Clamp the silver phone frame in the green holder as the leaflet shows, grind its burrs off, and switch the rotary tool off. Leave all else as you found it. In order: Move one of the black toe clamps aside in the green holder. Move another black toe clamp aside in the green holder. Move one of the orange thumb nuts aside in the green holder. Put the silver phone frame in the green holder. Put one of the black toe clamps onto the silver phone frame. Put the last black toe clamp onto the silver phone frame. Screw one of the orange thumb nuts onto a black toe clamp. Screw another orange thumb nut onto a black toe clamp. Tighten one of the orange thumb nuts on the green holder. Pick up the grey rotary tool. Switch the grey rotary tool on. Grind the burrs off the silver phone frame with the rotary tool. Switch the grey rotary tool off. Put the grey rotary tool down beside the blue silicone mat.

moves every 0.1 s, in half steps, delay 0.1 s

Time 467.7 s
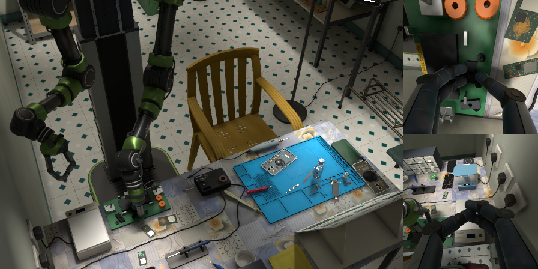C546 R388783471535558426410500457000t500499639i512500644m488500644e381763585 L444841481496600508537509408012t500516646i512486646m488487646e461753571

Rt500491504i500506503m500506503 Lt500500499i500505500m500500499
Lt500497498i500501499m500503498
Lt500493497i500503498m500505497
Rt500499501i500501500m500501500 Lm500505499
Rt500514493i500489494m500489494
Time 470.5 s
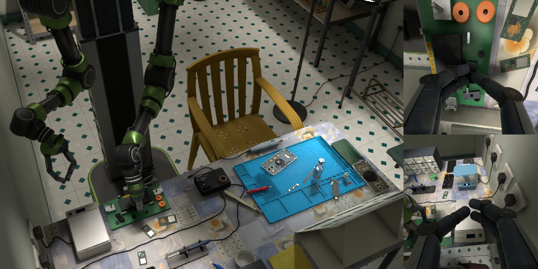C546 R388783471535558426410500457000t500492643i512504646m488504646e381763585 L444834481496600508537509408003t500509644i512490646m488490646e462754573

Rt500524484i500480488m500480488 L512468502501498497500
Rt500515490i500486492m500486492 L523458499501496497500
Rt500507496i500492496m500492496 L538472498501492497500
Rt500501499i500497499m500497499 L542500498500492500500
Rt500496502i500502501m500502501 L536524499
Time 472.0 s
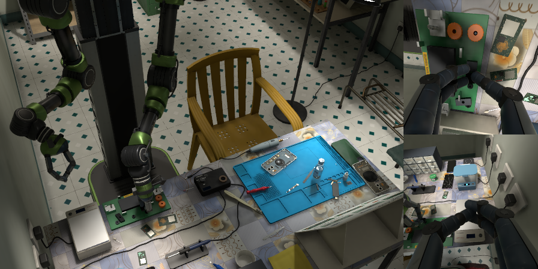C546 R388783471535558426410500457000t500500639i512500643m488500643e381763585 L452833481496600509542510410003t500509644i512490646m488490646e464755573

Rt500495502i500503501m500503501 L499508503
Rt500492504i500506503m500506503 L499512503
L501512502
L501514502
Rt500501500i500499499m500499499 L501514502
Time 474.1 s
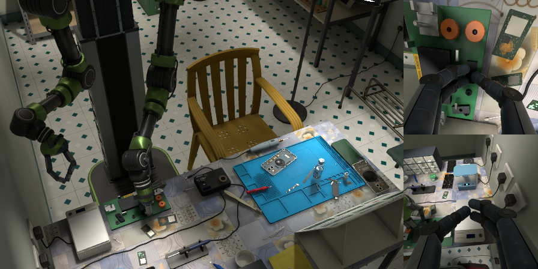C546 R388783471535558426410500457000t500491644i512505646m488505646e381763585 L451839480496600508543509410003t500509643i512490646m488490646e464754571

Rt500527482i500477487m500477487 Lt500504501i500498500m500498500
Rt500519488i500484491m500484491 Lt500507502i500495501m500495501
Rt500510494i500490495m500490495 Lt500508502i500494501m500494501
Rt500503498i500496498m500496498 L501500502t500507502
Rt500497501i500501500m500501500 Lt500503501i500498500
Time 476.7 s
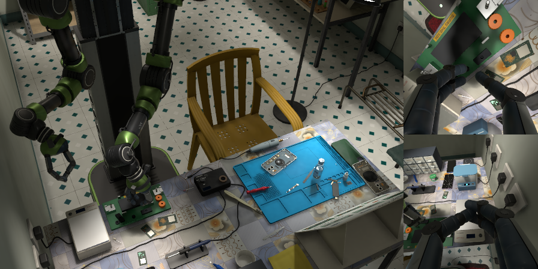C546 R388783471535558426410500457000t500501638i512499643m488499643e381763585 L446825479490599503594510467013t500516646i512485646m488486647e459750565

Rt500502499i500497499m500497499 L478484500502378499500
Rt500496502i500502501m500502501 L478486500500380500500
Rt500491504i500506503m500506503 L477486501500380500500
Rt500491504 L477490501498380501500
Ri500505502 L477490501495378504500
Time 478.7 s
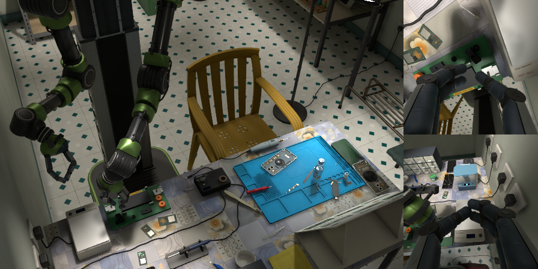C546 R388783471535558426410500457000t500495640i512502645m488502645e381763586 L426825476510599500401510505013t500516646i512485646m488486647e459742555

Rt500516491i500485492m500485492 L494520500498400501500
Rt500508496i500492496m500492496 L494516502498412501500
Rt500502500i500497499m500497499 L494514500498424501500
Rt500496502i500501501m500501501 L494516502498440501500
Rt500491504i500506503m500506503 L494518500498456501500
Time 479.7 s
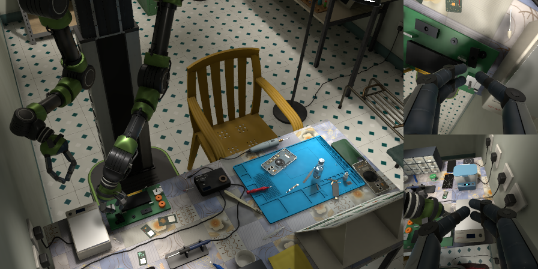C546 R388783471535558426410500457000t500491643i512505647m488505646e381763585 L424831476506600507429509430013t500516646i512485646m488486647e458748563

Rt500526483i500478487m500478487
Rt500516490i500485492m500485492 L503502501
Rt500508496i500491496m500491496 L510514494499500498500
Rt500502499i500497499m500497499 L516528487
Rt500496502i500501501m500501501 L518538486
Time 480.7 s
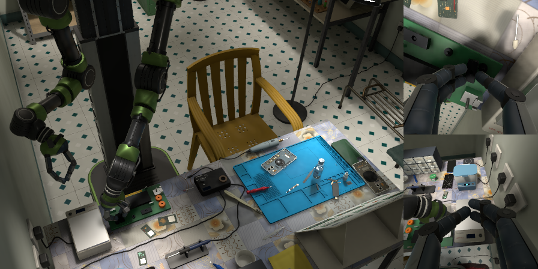C546 R388783471535558426410500457000t500491643i512505647m488505647e381763585 L427840473507600507429510430013t500515645i512485646m488486647e456741555

Rt500523486i500481489m500481489
Rt500526483i500478486m500478486
Rt500516491i500485492m500485492
Rt500508496i500492496m500492496 Lt500501500m500501499
Rt500502500i500497499m500497499 L504502505t500496500i500505500m500506499
Rt500496502i500501501m500501501 Lm500505500
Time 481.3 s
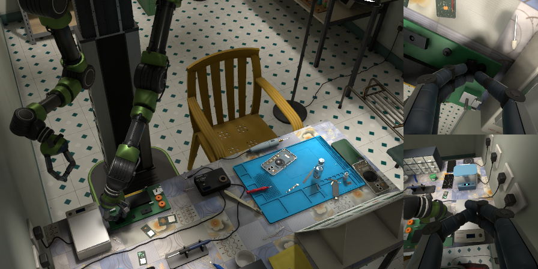C546 R388783471535558426410500457000t500500638i512500644m488500644e381763585 L426840473507600506429509430012t500514645i512486646m488486647e456741554

Rt500491504i500506503m500506503 L504500505i500505500m500505500
Rt500491504 L503498503t500497501i500505500m500505500
Lt500496500i500505500m500500499
Lt500495500i500500499
Rt500511494i500491495m500491495 Lt500498499i500503499m500503499
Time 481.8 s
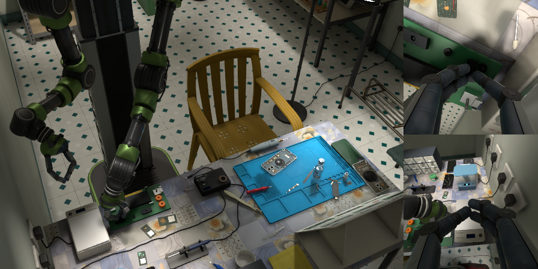C546 R388783471535558426410500457000t500491643i512505646m488505646e381763585 L427840473507600507429510430004t500510646i512490648m488489647e456741555

Rt500524486i500481489m500481489 Lt500496498i500506498m500506499
Rt500527483i500478487m500478487 Lt500493496i500510496m500508498
Rt500516491i500485492m500485492 L503498503t500491495i500511495m500508497
Rt500508496i500492496m500492496
Rt500502500i500497499m500497499 L501500504m500503499
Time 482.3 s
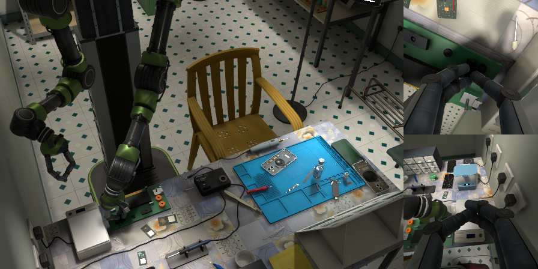C546 R388783471535558426410500457000t500501638i512499643m488499643e381763585 L427840473507600507429510430000t500508645i512489648m488496644e456741555

Rt500496502i500501501m500501501 Lt500495498i500509496m500499500
Rt500491504i500506503m500506503 Lt500498499i500507497m500497501
Rt500491503 Lt500497499i500508497m500498501
Lt500495498i500508497m500500501
Lt500494498i500509497m500502500
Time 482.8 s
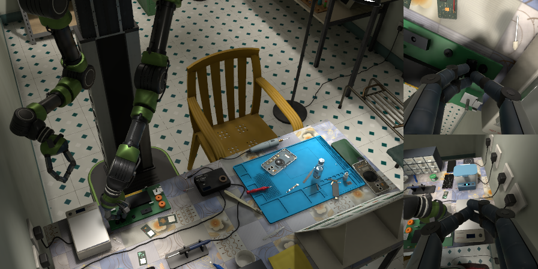C546 R388783471535558426410500457000t500495641i512504646m488504646e381763585 L427840473507600507429510430000t500508644i512489647m488496645e456741555

Rt500511495i500490495m500490495 Lt500493497i500510496m500503499
Rt500524487i500481489m500481489 L501498502t500491496i500511496m500503498
Rt500527483i500478486m500478486 L501496502
Rt500516490i500485491m500485491 L501494504
Rt500508496i500492496m500491496 L501490504t500493497i500510496m500501500
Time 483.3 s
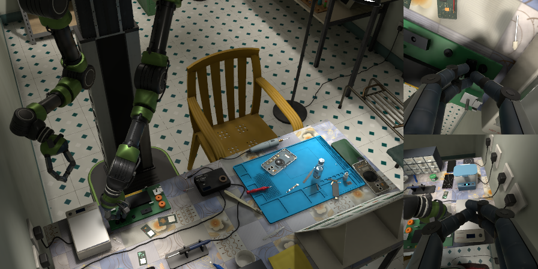C546 R388783471535558426410500457000t500500638i512500643m488500643e381763585 L427840473507600507429510430000t500507644i512489648m488497644e456741554

Rt500502499i500497499m500497499 L501486504t500497499i500508497m500498501
Rt500496502i500501501m500501501 L501478502t500498499i500507497m500497501
Rt500491504i500506503m500506503 L501474502
L501468502
Rt500492503 L501468502
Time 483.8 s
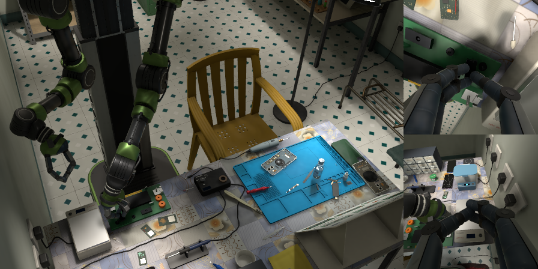C546 R388783471535558426410500457000t500497640i512502645m488502645e381763586 L427838473507600507429510430000t500508644i512489648m488495645e457743557

Rt500496502 L501474502
Rt500511494i500490495m500490495
Rt500524486i500480489m500480489
Rt500526483i500478486m500478486
Rt500516491i500486492m500486492
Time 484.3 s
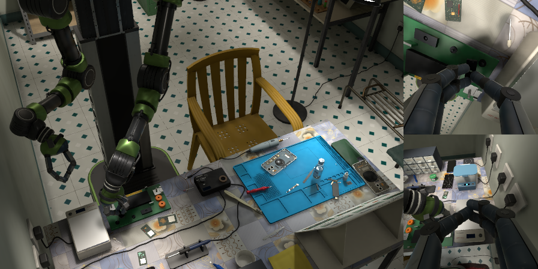C546 R388783471535558426410500457000t500498639i512501644m488501644e381763585 L427833473507600507429510430000t500508645i512489647m488494645e458745560

Rt500508496i500492496m500492496
Rt500502500i500497499m500497499 L501490504500510500500
Rt500496502i500501501m500501501 L506476504500526500500
Rt500491504i500506503m500506503 L508470503500552500500
L508470503500580500500
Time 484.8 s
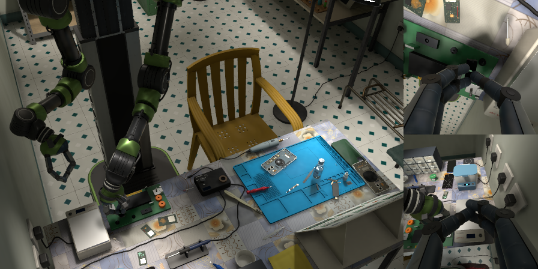C546 R388783471535558426410500457000t500498640i512501645m488501645e381763585 L427832473508600506424510436000t500508645i512489647m488494645e458746560

Rt500492503 L506474504502602499500
Rt500495502 L506476504501614502500
Rt500511494i500491495m500491495 L506478504500620500500t500496499i500507498m500501500
Rt500524486i500481489m500481489 L504478505496622501500t500495498i500508497m500502499
Rt500526483i500478486m500478486 L504476505494622500500t500494497i500509496m500503499
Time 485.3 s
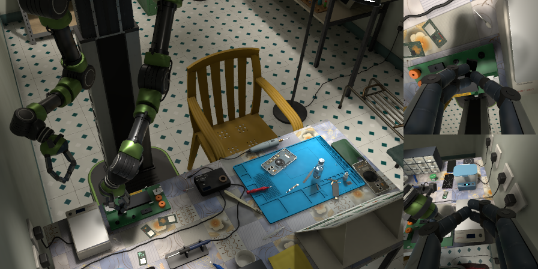C546 R388783471535558426410500457000t500495640i512502645m488502645e381763585 L429827474511599499401511503000t500508645i512490648m488495645e459741554

Rt500516491i500485492m500485492 L507476506491620499500t500493497i500510496m500503499
Rt500508496i500492496m500492496 L509478505490620495500t500492496m500503499
Rt500502500i500497499m500497499 L511480506489620494500i500511495
Rt500496502i500501501m500501501 L514484508489620494500
Rt500491504i500506503m500506503 L516486507491620493500
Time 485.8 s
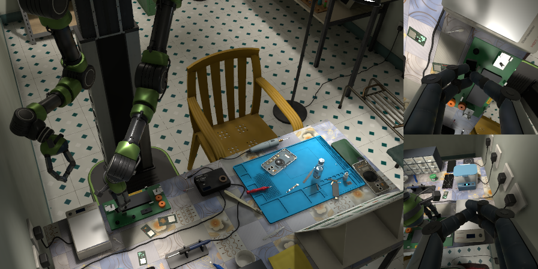C546 R388783471535558426410500457000t500499639i512501644m488501645e381763586 L431823474505598483444517581000t500507644i512489648m488497644e457735548

L519490505492620490500
Rt500492503 L521492505496620489500
Rt500496502 L522496506497620488500
Rt500511494i500490495m500490495 L520500507499620487500
Rt500524486i500481489m500481489 L517504506499620487500
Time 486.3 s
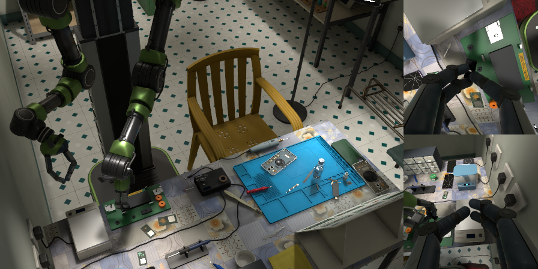C546 R388783471535558426410500457000t500491643i512505647m488505647e381763586 L434822474495598479516522596000t500507644i512489648m488497644e456734547

Rt500526483i500478486m500478486 L517508504501620487500
Rt500516491i500486492m500486492 L514510503504620488500
Rt500507496i500492496m500492496 L512514504506620487500
Rt500501499i500497499m500497499 L510516503506620489500
Rt500496502i500501501m500501501 L508518503508622488500
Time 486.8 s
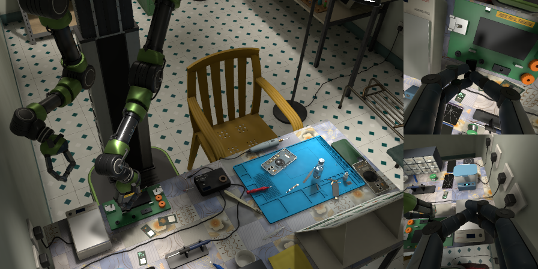C546 R388783471535558426410500457000t500500639i512500644m488500644e381763586 L437824474488599488584516551000t500507644i512489648m488497644e453734549

Rt500491504i500506503m500506503 L508516503509620490500
L505516502507620491500
Rt500492503i500505502m500505502 L505518502504618494500
Rt500496502 L505518502501616497500
Rt500511495i500491496m500491496 L505516502499610498500
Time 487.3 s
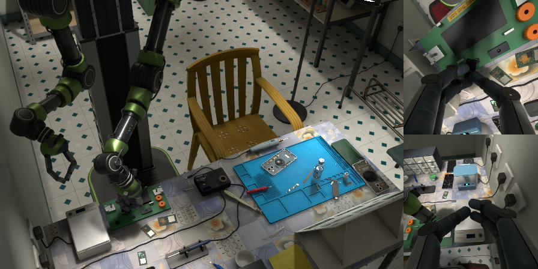C546 R388783471535558426410500457000t500491642i512506647m488506647e381763586 L438828474490599503595510471000t500507644i512489648m488497644e453739553

Rt500524487i500480489m500480489 L507514502497600499500
Rt500526483i500477486m500477486 L505512502497588499500
Rt500518489i500483490m500483490 L505512502498576501500
Rt500510494i500489494m500489494 L503512503498560501500
Rt500504498i500495498m500495498 L506514504498546501500t500495498i500509496m500499500
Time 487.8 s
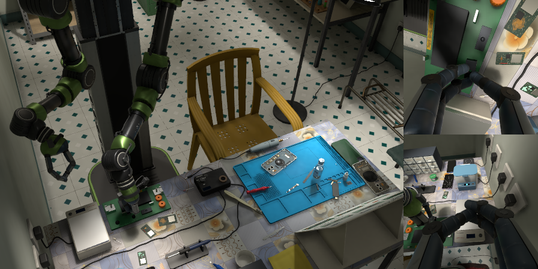C546 R388783471535558426410500457000t500500638i512499643m488499643e381763585 L439831475495600508557510419000t500507644i512489648m488497644e456747562

Rt500499501i500499500m500499500 L505512502498530501500t500498499i500507497m500497501
Rt500493503i500504502m500504502 Lm500498501
Rt500491504i500506503m500506503
hold
Rt500493503
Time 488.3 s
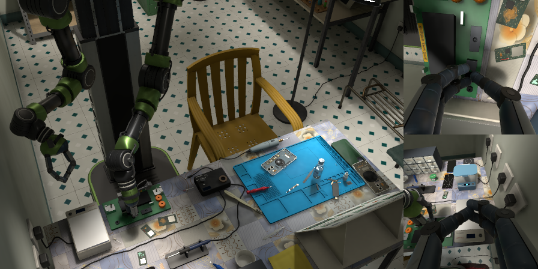C546 R388783471535558426410500457000t500495641i512503646m488503646e381763585 L439833475496600509543510410000t500508644i512489647m488495645e458749564

Rt500504498i500496498m500496498
Rt500518491i500485492m500485492
Rt500527483i500477486m500477486
Rt500521487i500482489m500482489 L501500504
Rt500511493i500489493m500489493 L501504504
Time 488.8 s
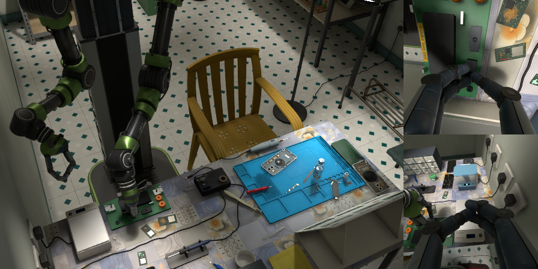C546 R388783471535558426410500457000t500500639i512499644m488499644e381763585 L439833475496600509543509410000t500508644i512489647m488495645e458749564

Rt500505497i500495497m500495497 L501510502
Rt500499501i500499500m500499500 L501512502
Rt500494503i500504502m500504502 L501512502
Rt500491504i500506503m500506503 L501514504
L501514502
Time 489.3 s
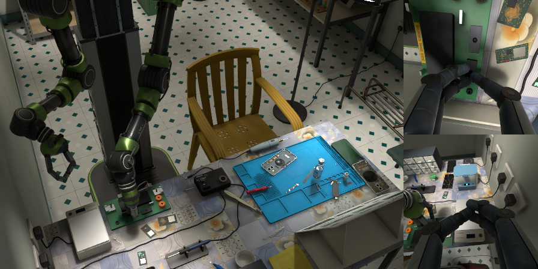C546 R388783471535558426410500457000t500497640i512502645m488502645e381763585 L439836475496600509543510410000t500508644i512489647m488495645e458748564

L501514502
Rt500504498i500496498m500496498 L501512502
Rt500518491i500485492m500485492 L501510502
Rt500527483i500477486m500477486 L501508502
Rt500521487i500482489m500482489 L501506502
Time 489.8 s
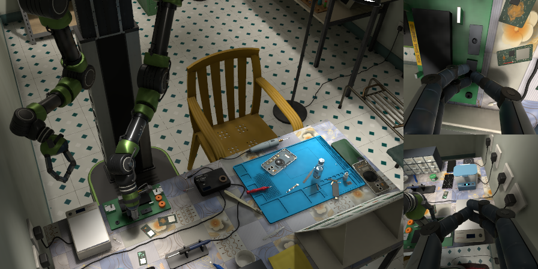C546 R388783471535558426410500457000t500498640i512501644m488501644e381763585 L439839475496600509543510410000t500508644i512489647m488495645e457747562

Rt500511494i500489494m500489494
Rt500505497i500494497m500494497
Rt500499501i500499500m500499500 Lt500496499i500507498m500501500
Rt500494503i500504502m500504502 Lt500495498i500508497m500502499
Rt500491504i500506503m500506503 Lt500494498i500509497
Lt500496498i500507497m500500499
Lt500501500i500502498m500495501
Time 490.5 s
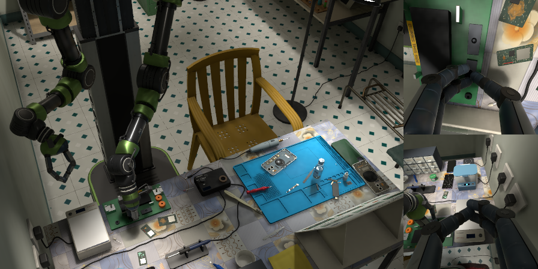C546 R388783471535558426410500457000t500497640i512503645m488503645e381763585 L439839475496600509543509410000t500508644i512489647m488496645e457746561

Rt500504498i500496498m500496498 Lt500507501i500497499m500490502
Rt500518490i500485492m500485492 Lt500509501i500495499m500489502
Rt500527483i500477486m500477486 Lt500510501i500494500
Rt500520487i500482489m500482489 Li500497500m500493501
Rt500511494i500489494m500489494 Lt500501500m500497500
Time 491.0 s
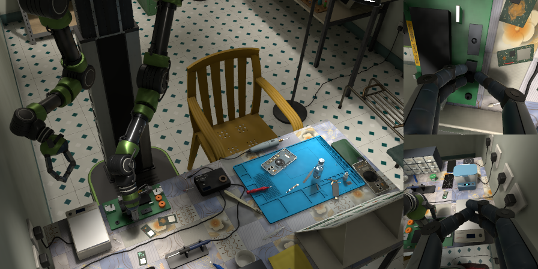C546 R388783471535558426410500457000t500500639i512500644m488500644e381763585 L439839475496600509543510410014t500516645i512485646m488486646e457746561

Rt500505498i500494498m500494498 Lm500499500
Rt500499501i500499500m500499500 Lm500501500
Rt500494503i500504502m500504502 L501496502
Rt500491503i500506502m500506502 L501490502
Rt500492503i500505502m500505502 L501480502
L496466501
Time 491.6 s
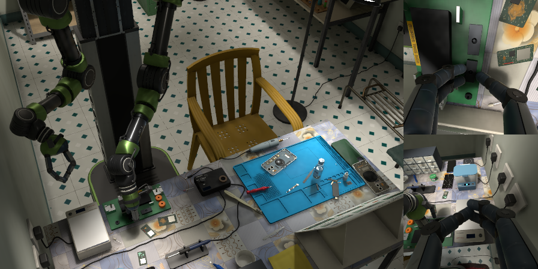C546 R388783471535558426410500457000t500493642i512505646m488505646e381763585 L439838475496600509543509410016t500517645i512484646m488484647e458747562

Rt500504499i500496498m500496498 L490454497
Rt500518491i500485492m500485492 L488458496
Rt500527483i500477486m500477486 L490472497
Rt500521487i500482490m500482490
Rt500511493i500489494m500489494
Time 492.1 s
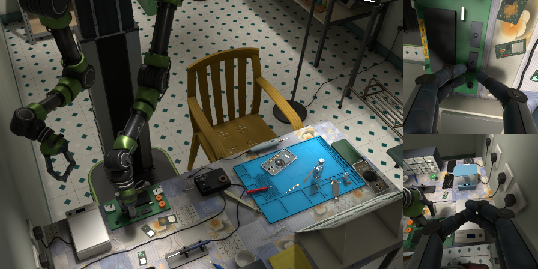C546 R388783471535558426410500457000t500500638i512499643m488499643e381763585 L438832474496600508543509410016t500517645i512484646m488484647e457748564

Rt500505498i500494498m500494498
Rt500499501i500499500m500499500
Rt500494503i500504502m500504502 L504494505500496500500t500505500i500494500m500495500
Rt500491503i500506502m500505502 L508478510500486500500t500506500m500494500
Rt500492503i500505502m500505502 L515464516500470500500
L519458521500440500500
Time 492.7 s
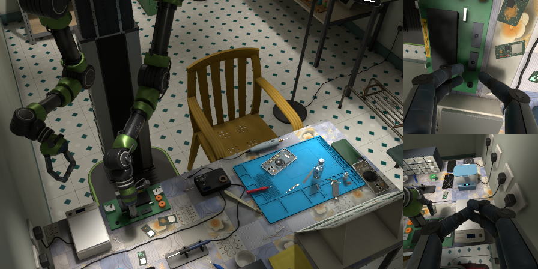C546 R388783471535558426410500457000t500494641i512504646m488504646e381763585 L438830474496600508546510412025t500522645i512480646m488480647e458748564

Rt500504498i500496498m500496498 L520462522499412498500
Rt500518490i500485492m500485492 L522472524499392498500
Rt500527483i500477486m500477486 L522478524499384496500
Rt500521488i500482490m500482490 L525484527500380496500
Rt500511494i500489494m500489494 L526488528500378496500
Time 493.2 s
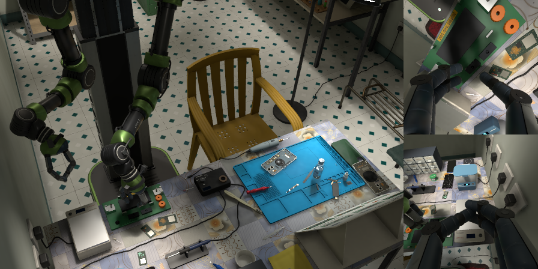C546 R388783471535558426410500457000t500500638i512499643m488499643e381763585 L442824479492600504590509457028t500523645i512478646m488478647e457749565

Rt500505498i500494498m500494498 L529490530500378496500
Rt500499501i500499500m500499500 L529494530502378495500
Rt500494503i500504502m500504502 L527496530503380497500
Rt500491504i500506503m500506503 L527498530500380500500
Ri500505502m500505502 L528500534485386512500
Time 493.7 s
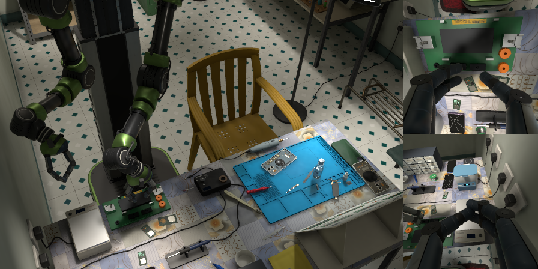C546 R388783471535558426410500457000t500497640i512502645m488502645e381763585 L447823484494600497591507540028t500523645i512478646m488478647e458746560

L530498533469390521500
Rt500504498i500496498m500496498 L529500536464392523500
Rt500518490i500485492m500485492 L527498535468390523500
Rt500527482i500477486m500477486 L523498532480386521500
Rt500521487i500482489m500482489 L521498526493382520500
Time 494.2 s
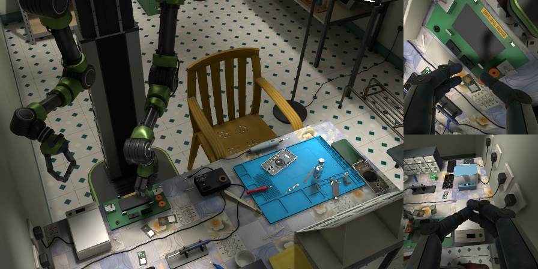C546 R388783471535558426410500457000t500498640i512501644m488501644e381763586 L453823490492596472535529589028t500523645i512478646m488478647e466754573

Rt500511494i500489494m500489494 L522500524505382519500
Rt500505498i500494498m500494498 L522500524518382519500
Rt500499501i500499500m500499500 L524502523531386518500
Rt500494503i500504502m500504502 L524504523539390517500
Rt500491504i500506503m500506503 L523510521541394516500
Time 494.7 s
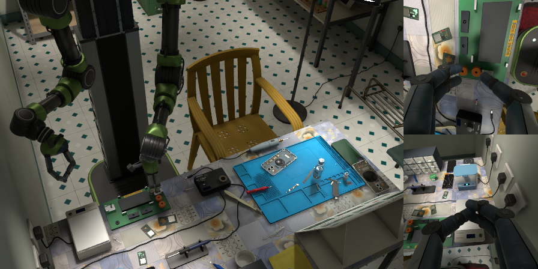C546 R388783471535558426410500457000t500498640i512501644m488501645e381763585 L457823494503598478455521587028t500523645i512478646m488478647e470757578

Ri500505502m500505502 L521518522538396515500
L517522517524402512500
Rt500504498i500496498m500496498 L515522516514408508500
Rt500518490i500485492m500485492 L510522513504420505500
Rt500527482i500477486m500477486 L506520510501432502500
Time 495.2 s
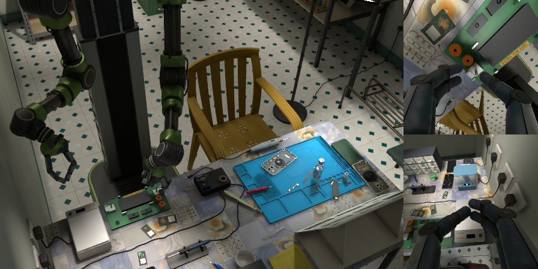C546 R388783471535558426410500457000t500494642i512504646m488504646e381763585 L461827498501600500408501538028t500523645i512478646m488478647e474756576

Rt500521487i500482489m500482489 L506524509499450503500
Rt500511494i500489494m500489494 L506524509498466501500
Rt500504498i500494498m500494498 L507518506498482501500
Rt500499501i500499500m500499500
Rt500494503i500504502m500504502
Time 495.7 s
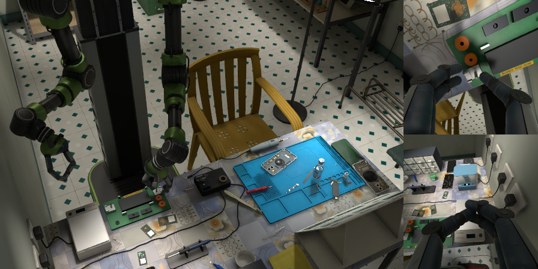C546 R388783471535558426410500457000t500499639i512500644m488500644e381763585 L462832499500600500400500509028t500523645i512478646m488478647e475759582

Rt500491504i500506503m500506503 L499500503
Ri500505502m500505502 L499498503500500500500
hold
Rt500504498i500496498m500496498
Rt500518490i500485492m500485492 L500492500500510500500
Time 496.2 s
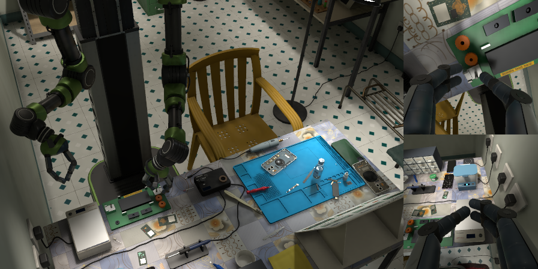C546 R388783471535558426410500457000t500491643i512506647m488506647e381763585 L462832500500600500400500509028t500523645i512478646m488478647e475759583

Rt500527482i500477486m500477486 L501484497500528500500
Rt500521487i500482489m500482489 L502476495500554500500
Rt500511494i500489494m500489494 L502474495500578500500
Rt500505499i500495498m500495498 L502474495494594496500
Rt500499501i500499500m500499500 L501474497484602491500
